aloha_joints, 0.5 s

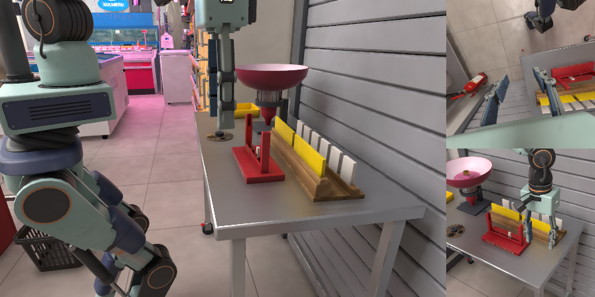R joints 47 22 -24 110 11 51 -56, 203 -411 970, 0 0 -100, 35 94 0, 65. Torso joints 350. Base. Camera -26 -778 1076, 50 78 -37, 84 -54 -1
[0.822, 0.384, -0.421, 1.915, 0.197, 0.885, -0.981, 0.47, 0.350, 0.000, 0.000, 0.000]

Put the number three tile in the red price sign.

[0.618, 0.479, -0.443, 1.847, 0.268, 0.879, -0.459, 0.22, 0.350, 0.000, 0.000, 0.000]
